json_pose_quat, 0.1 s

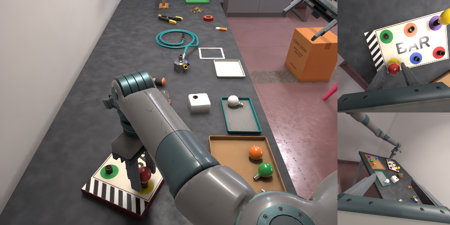R 603 -106 253, 0 97 -26, 91 11 41, 128. L 522 625 61, 0 0 -100, 36 -93 0, 52. Camera 151 827 603, 62 -47 -63, -61 -79 -1
{"right": {"position": [0.603, -0.106, 0.253], "rotation": [0.327, -0.428, -0.667, -0.514], "gripper": 0.128}, "left": {"position": [0.522, 0.625, 0.061], "rotation": [0.001, 0.983, 0.182, 0.000], "gripper": 0.052}}

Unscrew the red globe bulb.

{"right": {"position": [0.603, -0.106, 0.254]}, "left": {"position": [0.523, 0.625, 0.061], "rotation": [-0.002, 0.983, 0.182, -0.002], "gripper": 0.032}}
